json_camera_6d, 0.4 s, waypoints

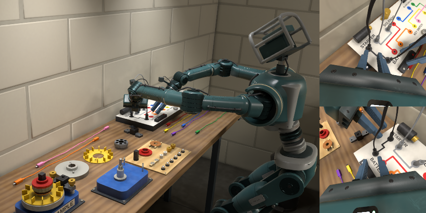R -21 19 1792, -61 77 -16, -60 -32 73, 29. L -123 19 1763, -10 44 89, 99 7 8, 26. Base. Camera 1523, 6 -94 -34
{"right": {"position": [-0.021, 0.019, 1.792], "rotation": [-0.517, -0.545, -0.660, -0.596, -0.324, 0.735], "gripper": 0.029}, "left": {"position": [-0.123, 0.019, 1.763], "rotation": [0.028, -0.893, 0.449, 0.995, 0.070, 0.077], "gripper": 0.026}, "base": [0.000, 0.000, 0.000]}

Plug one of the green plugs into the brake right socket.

{"right": {"position": [0.047, -0.008, 1.807], "rotation": [-0.634, -0.217, -0.743, -0.659, -0.351, 0.665], "gripper": 0.029}, "left": {"position": [-0.078, 0.006, 1.730], "rotation": [0.143, -0.672, 0.727, 0.983, 0.181, -0.026], "gripper": 0.029}, "base": [0.000, 0.000, 0.000]}
